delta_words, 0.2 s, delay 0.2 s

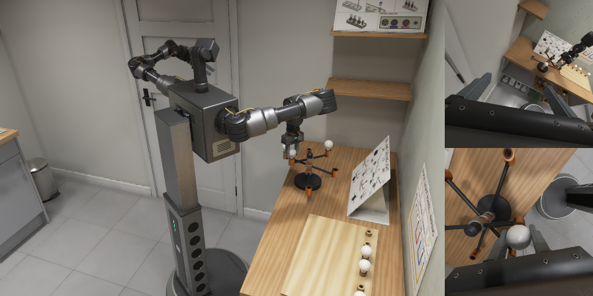R 314 965 1578, 0 100 0, -89 0 -45, 43. L -107 667 2105, 81 56 -19, -14 -13 -98, 110. Base. Camera 1186, -3 50 87, 100 5 0

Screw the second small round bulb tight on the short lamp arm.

R left 1 cw 31 close 8 L right 0 B500500500
